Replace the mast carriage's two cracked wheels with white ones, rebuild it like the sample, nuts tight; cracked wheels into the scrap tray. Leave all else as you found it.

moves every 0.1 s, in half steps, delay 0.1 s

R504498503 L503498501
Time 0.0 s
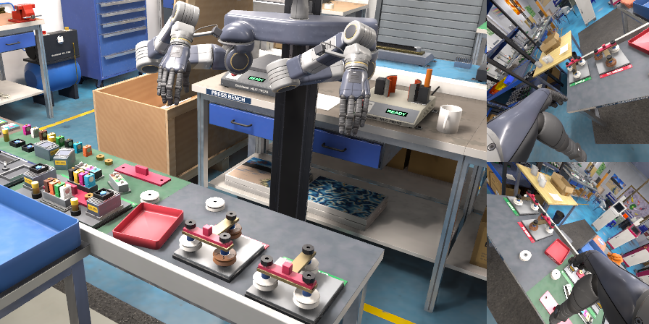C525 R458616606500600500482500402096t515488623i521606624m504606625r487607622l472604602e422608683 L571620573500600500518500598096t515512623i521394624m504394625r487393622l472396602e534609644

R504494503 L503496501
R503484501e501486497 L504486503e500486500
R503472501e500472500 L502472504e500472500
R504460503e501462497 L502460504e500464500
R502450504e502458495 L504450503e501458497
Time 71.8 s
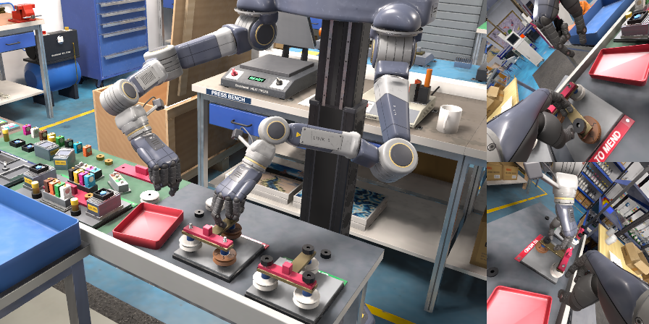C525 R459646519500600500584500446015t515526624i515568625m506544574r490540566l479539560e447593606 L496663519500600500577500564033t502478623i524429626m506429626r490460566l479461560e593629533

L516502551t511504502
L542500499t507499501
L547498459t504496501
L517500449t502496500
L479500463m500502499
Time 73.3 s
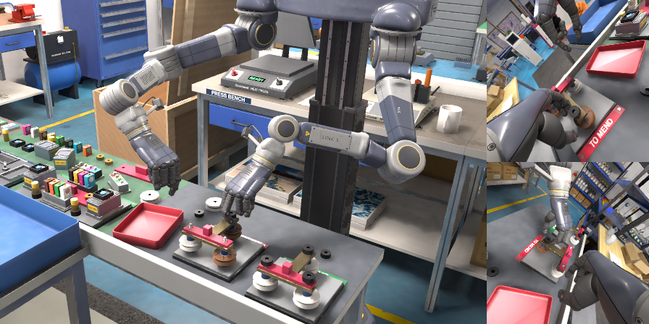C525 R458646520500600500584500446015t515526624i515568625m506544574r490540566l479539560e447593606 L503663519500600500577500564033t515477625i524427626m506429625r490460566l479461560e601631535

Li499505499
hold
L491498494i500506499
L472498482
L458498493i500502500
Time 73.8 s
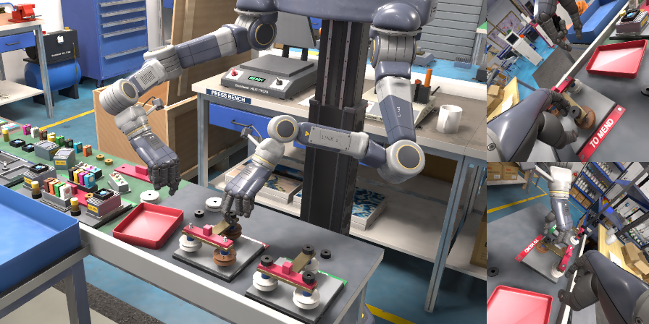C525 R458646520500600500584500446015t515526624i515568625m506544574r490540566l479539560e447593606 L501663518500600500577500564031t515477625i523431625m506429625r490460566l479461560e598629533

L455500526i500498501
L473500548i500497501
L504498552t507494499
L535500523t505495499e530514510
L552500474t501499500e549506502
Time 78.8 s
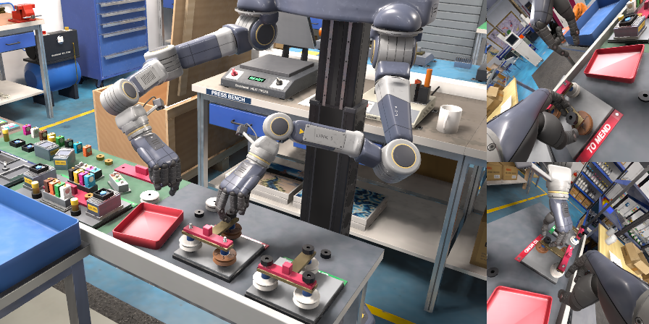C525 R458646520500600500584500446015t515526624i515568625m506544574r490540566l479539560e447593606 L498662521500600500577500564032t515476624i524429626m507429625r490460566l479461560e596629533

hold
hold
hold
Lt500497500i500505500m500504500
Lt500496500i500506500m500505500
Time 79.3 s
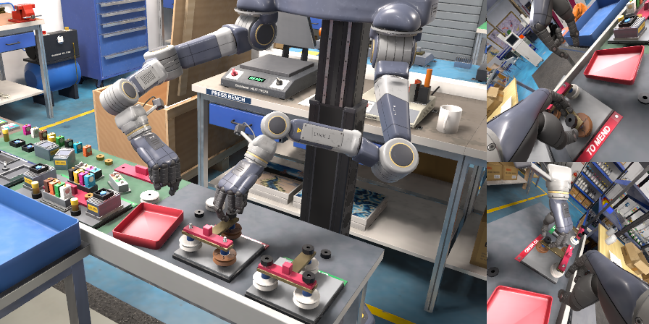C525 R458646520500600500584500446015t515526624i515568625m506544574r490540566l479539560e447593606 L498662521500600500577500564032t515476624i524430626m507429625r490460566l479461560e596629533

Lt500496500i500506500m500505500
Lt500496500i500506500m500505500
Lt500496500i500506500m500505500
Lt500499500i500501499m500505500
Lt500501500m500505500
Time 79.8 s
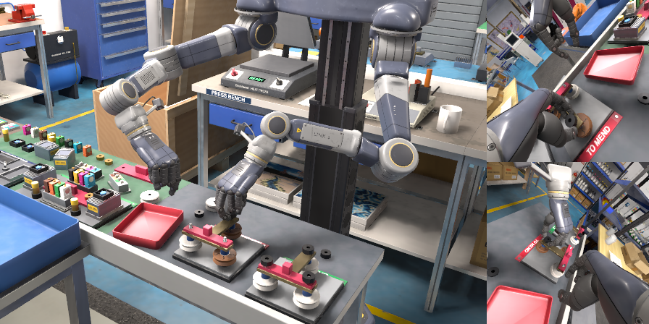C525 R458646520500600500584500446015t515526624i515568625m506544574r490540566l479539560e447593606 L498662521500600500577500564020t515472625i524436626m507437625r490460566l479461560e596629533

Lt500496499i499506499m500501499l500500499
Lt501488497i499509498m499503498r500499498l500500498
Lt501485496i499511498m499505497r500500497l501500497
L502500503500494500500i499509497
L502500503500456500500r500500497l501500497
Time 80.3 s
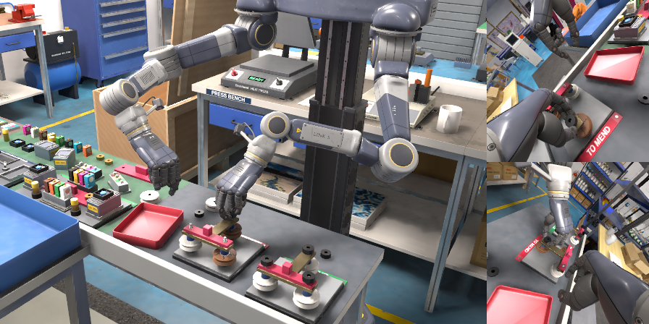C525 R458646520500600500584500446015t515526624i515568625m506544574r490540566l479539560e447593606 L498662521500600500577500564018t514471624i524437626m506438625r491460564l479461558e595629533

L502498503500424500500i498509497r500500497e441504516
L502494503500442500500t504486496i498510497m500507497l500500497
L504490502t508484496i498510497m500510496r499500497
L506490501500494500500t510482495i498511497m500512496l500500498
Lt511482495r500499497l500499498
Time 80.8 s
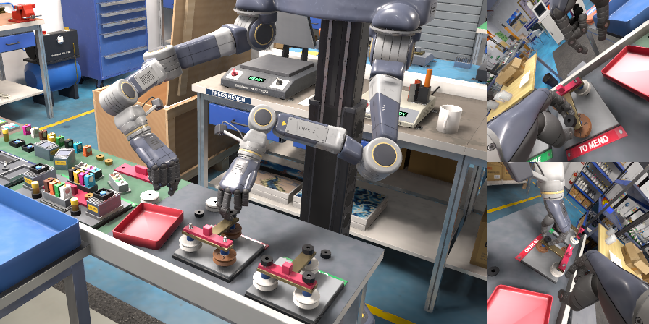C525 R458646520501600500584500446015t515526624i515568625m506544574r490540566l479539560e447593606 L498662522500600501547499588017t509470624i525439626m507436625r490460560l479461554e587630536

Li497511496m499512495
Lt505485495m499507497r500499498
R503500501 L499496503t502483494i497513495r499499498l500499499
R515502493 L501484502t501484495i497513496m500505498
R530504481 L508472502500504500500r500499499l500499499
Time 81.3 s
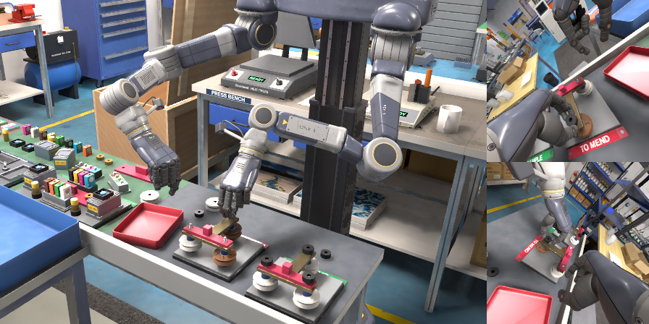C525 R459646519500600500584500446015t515526624i515568625m506544574r490540566l479539560e447593606 L498660522500600501546500589017t517471624i524437626m506440624r490459557l479459552e587629535

R551506468 L524478501498514501500t500489497i498509497m500502499r500498499l500499499
R563510458e527500457 L545492500500524500500
R570512454e531496452 L568516500500542500500t500490497m500502499
R570510454 L585536501500556500500
R560510460 L589546503500562500500
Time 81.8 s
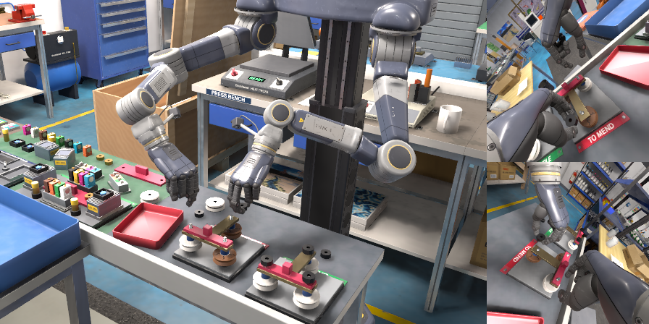C525 R473649509500600500584500446015t515526624i515568625m506544574r490540566l479539560e454593595 L510660522500600500567500574018t516471624i524438626m506439625r490457556l478458551e606634539

R549512469 L585548503500564500500t501486497m500503499
R537514477 L581552501500562500500t501485496i499510497m500504498e598500547
R529514482 L578556500500556500500
R517510489 L566554499500544500500i498510497
L553548498499530498500
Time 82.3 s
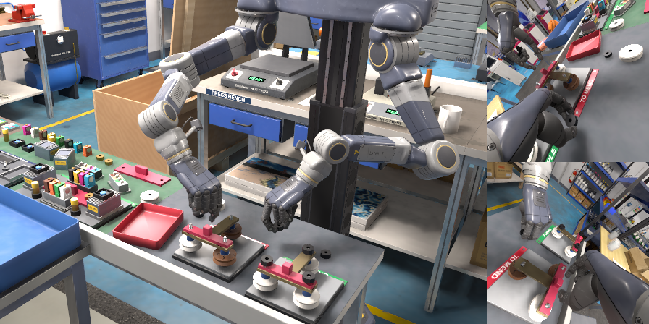C525 R485653501500600500584500446015t515526624i515568625m506544574r490540566l479539560e461595588 L533676522499600500597501524017t515471624i525438626m506439624r490457556l478458551e632633551

L533540500499518498500t502488497i498509498m500503499
L515530502t501490498i499508498m500502500
L505518504502502499500
hold
Lt502489497
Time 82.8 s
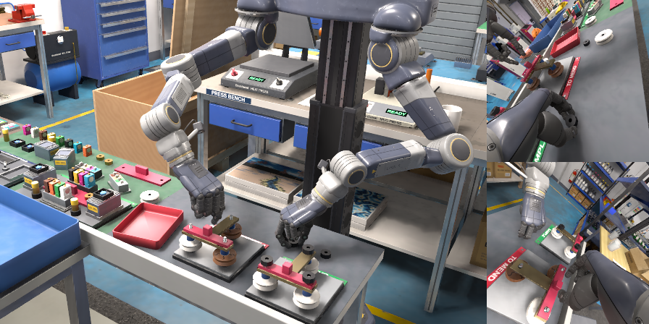C525 R484653501500600500584500446015t515526624i515568625m506544574r490540566l479539560e461595588 L538683522500600501599500516018t515471624i525438626m507439625r490457556l478458551e636632552

Lt502487496i498509497m500504498
Lt502485496i498510497
R501512502 Lm499505498
R501528502498498501500 Lt502488497i498509497m499503498
R501534502 Lt502490498i498508498m500502499
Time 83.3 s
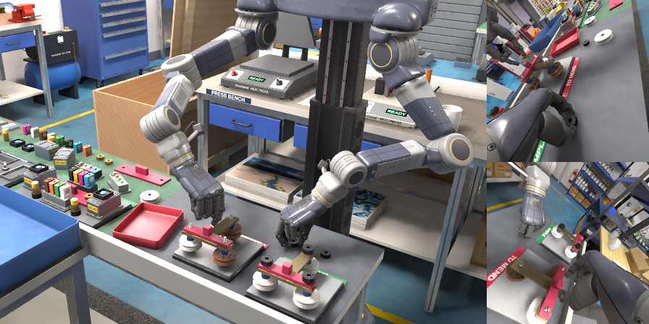C525 R485656500500600500585500447015t515526624i515568625m506544574r490540566l479539560e462596588 L538683522500600501599500516017t515471624i524438626m506439625r490457556l478458551e636632552

R499530503500500500500 Lt502489497i498509497m500503499
R499520503 Lt502488497
Lt502486496i498510497m500504498
R502500503
hold
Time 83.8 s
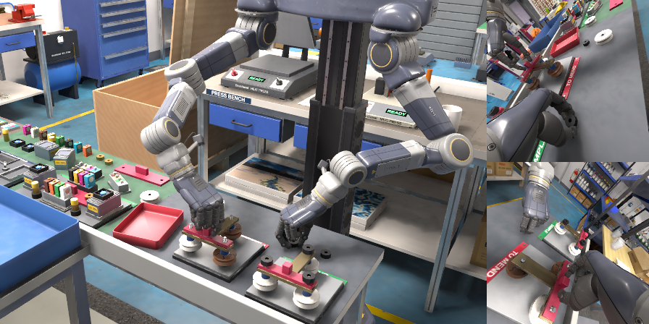C525 R485661500500600500585500447015t515526624i515568625m506544574r490540566l479539560e464599587 L538683522500600501599500516017t515471624i524438626m506439624r490457556l478458551e636632552

Lt502487496m500503499
Lt502490497i499508497m500502499
R499498503
hold
Li498508498
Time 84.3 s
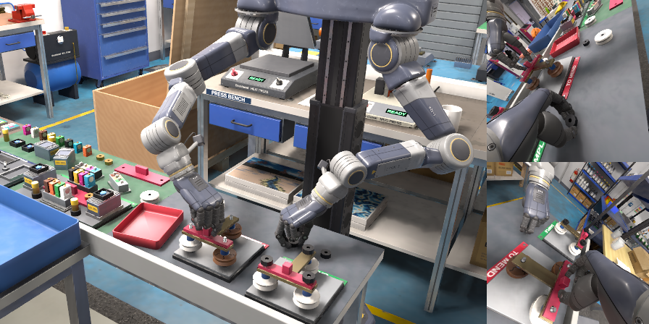C525 R484661500500600500585500447015t515526624i515568625m506544574r490540566l479539560e464599587 L538683522500600501599500516018t515471624i524438626m506439624r490457556l478458551e636632552

hold
hold
Rt500505500i500495500 Lt501493499i499506499m500501500
Lt500498500i500501500
Ri500495500 Lt500501500i500499500m500499500
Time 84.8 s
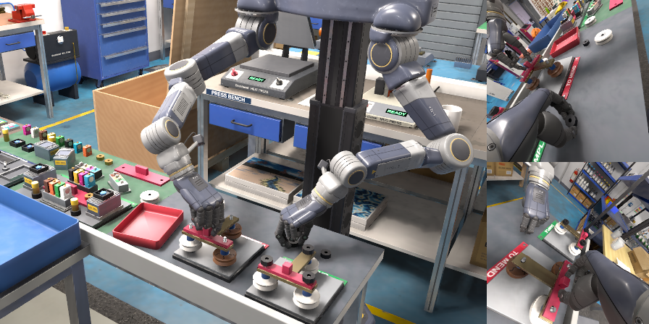C525 R484661500500600500585500447010t515529624i515565626m506543574r490540566l479539560e464599587 L538683522500600501599500516019t515472624i524437626m506438625r490457556l478458551e636632552

Rt500504500i500494500 Lt500502500i500497500m500497500
Rt500503500i500494500 Lt500503500i500496500m500496500
Rt500503500i500496500 Lt500505500i500493500m500494500r500501501l500500501
Rt500503499i501495498 Lt500507500i500489499m500492500r500502504l500501504
Rt501510497i502489496m500500497r500501498l500500498 Lt500505500i500489499m500493500l500501503
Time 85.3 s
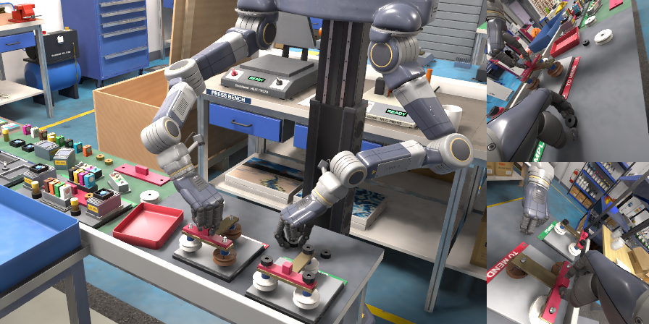C525 R485661500500600500585500447006t515531624i515561626m506543574r490540566l479539560e464599587 L538683522500600501599500516034t515478624i524428626m506430625r490459558l478459553e636632552

Rt502516494i503483493r500500497l501500497 Li500491499r500501507l501502505
Rt502516495i503483494m500500497 Li500499500r500501505l500500503
R500492504t501516495i503482494m500500497r500500497l501501497 L501492502i500503500r500501504l500500503
R500476504m500500497r500500497e493484500 L501472502498502501500r500500502l500500502
R500462504m500500497l500500498 L503450501498510501500r500500502
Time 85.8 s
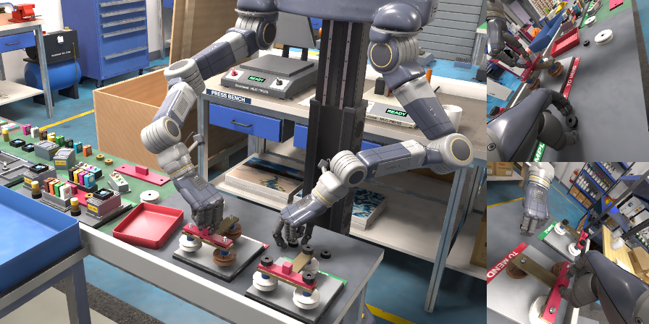C525 R485659500500600500585500447004t515533624i516560626m506544570r490540562l479540556e463597588 L538680522500600500599500515038t515480624i524426625m506427625r490460564l478460557e636631551

R501456509m500500497r500500497l500500498 L511434498499534498500r500500502
R507458519500502500500 L517428494501558497500l501500501
R521468541m500500497r500501497l500501498 L521430492500570500500
R532482565500504500500e452504559 L519438493501572502500
R544496588500508500500m500500497r500501498l500501498e447508574 L516454495501562502500l500501501
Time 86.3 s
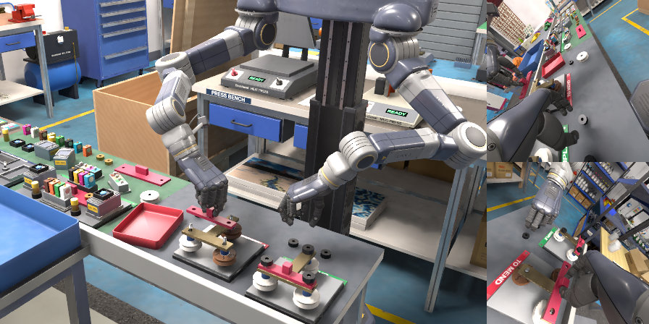C525 R489650508500600500584500445005t515532624i516559626m506544566r490541558l479540553e454595597 L542663520500600500594500465038t515480624i524427625m506427625r490460566l479460559e637617535

R551504600500508500500e453512579 L512470497501544502500
R554508605500508500500e462514576 L507486500500522500500
R556510604501510497500t502516494m500501498r499501499l500501499e469508571
R556512600501510497500
R551512593500508500500 L501500502
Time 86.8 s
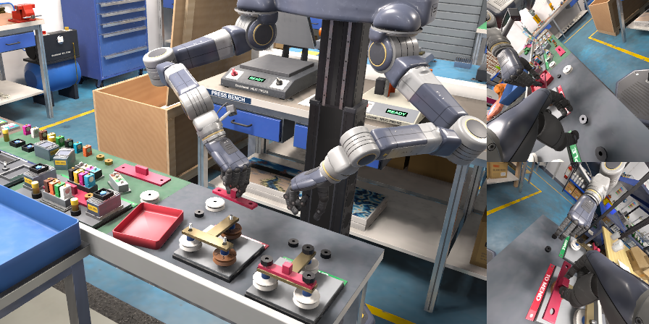C525 R503653536500600499578500437005t515532624i516559626m506545563r490542556l478542551e443598618 L544659519500600500584500446038t515480624i524427625m506427625r490460566l478461560e635613531

R544516581500506500500
R536524569502504499500e495510536
R530536559502504499500e499514529
R526548550e503522527
R520560539500502500500
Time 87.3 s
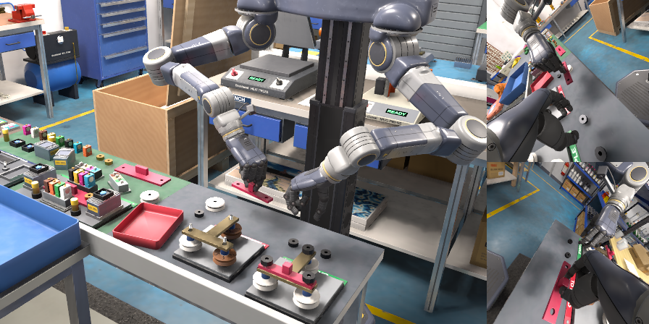C525 R513664555500600500575500434005t515532624i516559626m506545562r490542556l478542551e442602629 L544659519500600500584500446038t515480624i524427625m506427625r490460566l478461560e635614531

R515568528 L501498502
R508566516500502500500
R504556510
R502542506
R502528503t503516495r500501499
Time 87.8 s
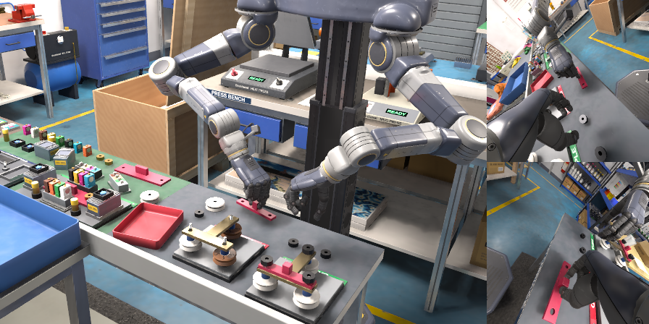C525 R514678558500600500574500433005t515532624i516559626m506545562r490542556l478542551e445611633 L544659519500600500584500447038t515480624i524427625m506427625r490460566l478461560e635613531

R501512502
hold
hold
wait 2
L499500503
hold
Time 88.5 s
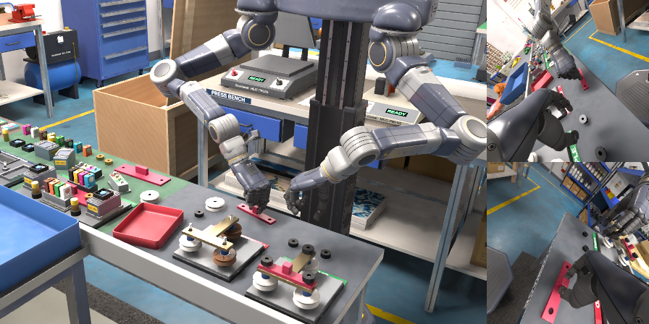C525 R514680558500600500574500433005t516532624i516559626m506545562r490543556l478542551e446612633 L544659519500600500584500446038t515480624i524427625m506427625r490460566l478461560e635614531

hold
Rt502515495i502485494 L479498497
Rt501507498i501493498 L454496494
Rt500499500i500501500 L426494487
R498500501t500498500i500502500 L407494483
Rt500497500i500503500 L394494482e401480456
